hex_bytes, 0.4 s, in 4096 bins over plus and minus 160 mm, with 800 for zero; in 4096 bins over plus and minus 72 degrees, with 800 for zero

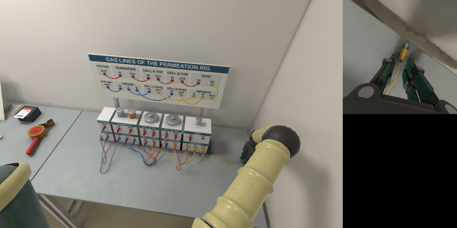R 530 1066 718, -1 100 0, 16 0 -99, 26. Camera 1945, 2 68 73, 100 -3 0

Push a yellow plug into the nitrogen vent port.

7FF808892800800800C57
